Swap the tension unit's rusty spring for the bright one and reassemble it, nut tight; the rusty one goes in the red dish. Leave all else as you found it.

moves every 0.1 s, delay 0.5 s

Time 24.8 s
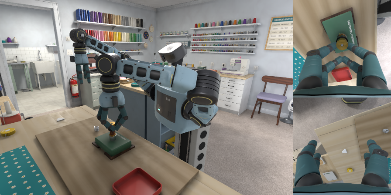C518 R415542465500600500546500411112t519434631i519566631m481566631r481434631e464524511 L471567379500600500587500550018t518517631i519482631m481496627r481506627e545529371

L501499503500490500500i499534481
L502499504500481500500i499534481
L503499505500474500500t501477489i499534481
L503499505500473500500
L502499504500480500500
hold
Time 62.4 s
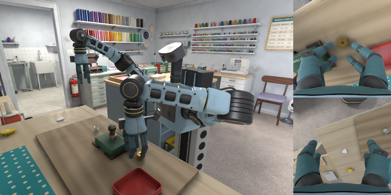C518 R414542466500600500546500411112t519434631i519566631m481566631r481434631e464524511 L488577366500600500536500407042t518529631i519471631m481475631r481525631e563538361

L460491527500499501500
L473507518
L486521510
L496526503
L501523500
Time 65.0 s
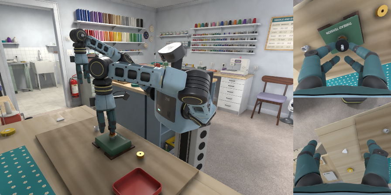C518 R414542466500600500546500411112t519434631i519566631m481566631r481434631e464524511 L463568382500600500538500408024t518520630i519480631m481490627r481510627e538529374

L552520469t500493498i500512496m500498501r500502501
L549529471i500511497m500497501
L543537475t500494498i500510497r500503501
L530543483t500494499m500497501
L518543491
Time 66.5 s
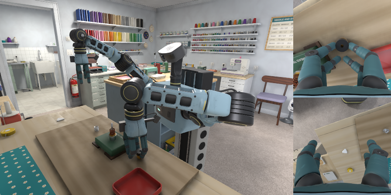C518 R414542466500600500546500411112t519434631i519566631m481566631r481434631e464524511 L490585365500600500538500408024t518520631i519480631m481489628r481511628e566542358

L500498502t500503500i500497500m500497501r500503501
L501495501t500505500i500495500m500495501r500505501
L501487501t500507500i500493500m500489502r500511502
L499477502t500503500i500496500m500489502r500511502
L492464507m500490502r500509502e487481511
L483455513r500506501
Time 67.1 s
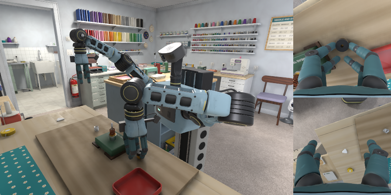C518 R414542466500600500546500411112t519434631i519566631m481566631r481434631e464524511 L490585365500600501537500407028t518522631i519478631m481487628r481513628e566542358

L470456520499499500500
L460463527
L453472531m500499500
L451479533500499500500m500499500
L457489530
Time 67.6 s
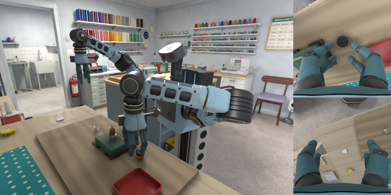C518 R414542466500600500546500411112t519434631i519566631m481566631r481434631e464524511 L489576366500600501537501407038t518527631i519473631m481476631r481524631e562537362

L466499524500499501500
L479516515
L491530507
L499533501
L501528500e503505493
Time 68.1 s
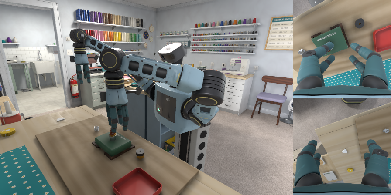C518 R414542466500600500546500411112t519434631i519566631m481566631r481434631e464524511 L469562379501600500538500408038t518527631i519473631m481473631r481526631e542528373

L501516500
hold
hold
hold
hold
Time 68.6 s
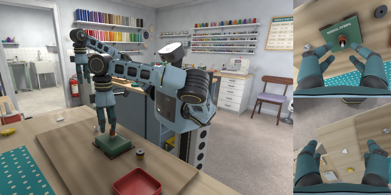C518 R414542466500600500546500411112t519434631i519566631m481566631r481434631e464524511 L463572382500600500539500408038t518527631i519473631m481473631r481526631e538530373

Lt500495500i500507499m500506500r500494500
Lt500488500i500513499m500512500r500488500
Li500512500m500512500
Lt500498499i500505499m500504499r500496499
Lt500495498i500510497m500509497r500491497
Lt500492497i500513495m500512495r500488495
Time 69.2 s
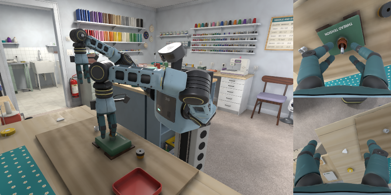C518 R414542466500600500546500411112t519434631i519566631m481566631r481434631e464524511 L463574382500600500539500408036t518526631i519474631m481474631r481526631e539530373

L501498501
L501489501
L501477501i500512496m500503499r500497499
L502465500
L504461497
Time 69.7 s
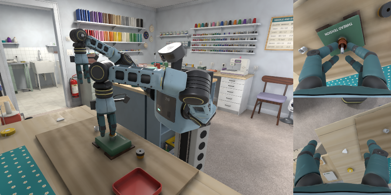C518 R414542466500600500546500411112t519434631i519566631m481566631r481434631e464524511 L463574382500600500539500408015t518517630i519485630m481488629r481511629e539530373

L511469484
L520482470
L529495455
L534503447
L536507444
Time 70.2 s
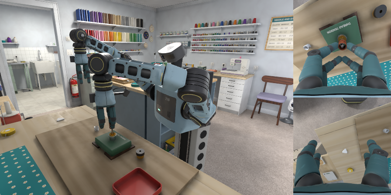C518 R414542466500600500546500411112t519434631i519566631m481566631r481434631e464524511 L464562381500600500538500408015t518516630i519485630m481493627r481507627e538528376

L536509444
L536509444e524512484
L535511444e522512486
L534517446e521514487
L531523451
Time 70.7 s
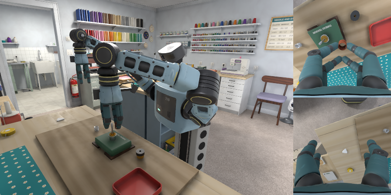C518 R414542466500600500546500411112t519434631i519566631m481566631r481434631e464524511 L474561363500600501539501408015t518516630i519485631m481493627r481507627e547530369

L523528464
L514528479
L507519492
L503509499
hold
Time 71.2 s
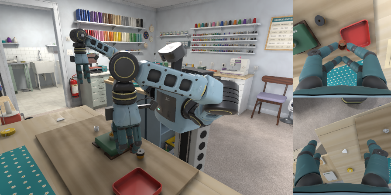C518 R414542466500600500546500411112t519434631i519566631m481566631r481434631e464524511 L490568337500600501538501408015t518516630i519485631m481493627r481507627e558537362

hold
hold
L502507500
L503515499
L503524499
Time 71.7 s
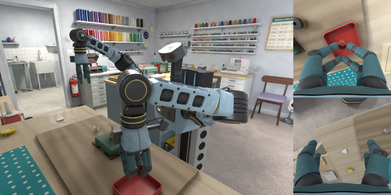C518 R414542466500600500546500411112t519434631i519566631m481566631r481434631e464524511 L492575333500600500539500408015t518516630i519485631m481493627r481507627e561541359

L502526500
L502522501
L501515501
L501508502
hold
hold
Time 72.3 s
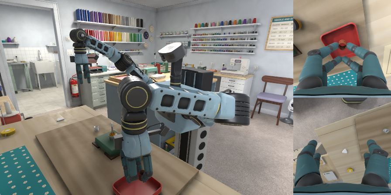C518 R414542466500600500546500411112t519434631i519566631m481566631r481434631e464524511 L493580332500600500539500408015t518516630i519485631m481493627r481507627e563544358

hold
hold
L500499501500501500500t500494499i500509497
L500499502500503500500t500498500i500503499m500501500r500499500
L500499502500504500500t500501500i500499500m500499500r500501500
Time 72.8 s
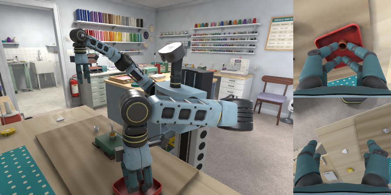C518 R414542466500600500546500411112t519434631i519566631m481566631r481434631e464524511 L493586332500600500539500408015t518516630i519485630m481493627r481507627e564545357

L500499502500504500500t500503499i500497500m500497500r500503500
Lt500505499i500495500m500495500r500505500
L501496501t500509500i500491500m500487502r500512502
L501487502t500506501m500487503r500513503
L500475502t500503501i500495500m500488503r500512503
L498460505
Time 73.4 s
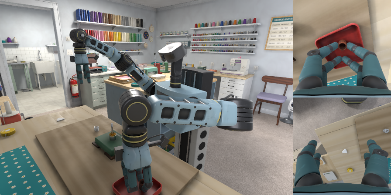C518 R414542466500600500546500411112t519434631i519566631m481566631r481434631e464524511 L493586333500600500534500406019t518518630i519483631m481491627r481508627e564545357

L494448510m500496501r500505501e482477513
L487446521e477473517
L479452532500499500500m500498500
L471467543
L466481549500499500500
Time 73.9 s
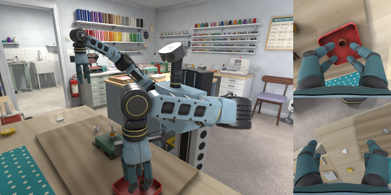C518 R414542466500600500546500411112t519434631i519566631m481566631r481434631e464524511 L493579333500600500534500406034t518525631i519475631m481478630r481522630e562543358

L464492553
L463497554500499500500
L463499554
L463500555500499501500
L463500555
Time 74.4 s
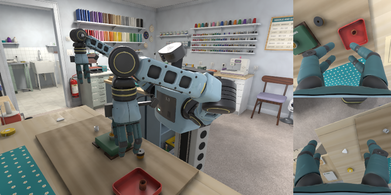C518 R414542466500600500546500411112t519434631i519566631m481566631r481434631e464524511 L483561346500600500535500406034t518525631i519475631m481475631r481525631e552533365

L463500555
L463500554501499501500e463495529
L462501554e461497534
L462501554e460500537
L463502554500499500500
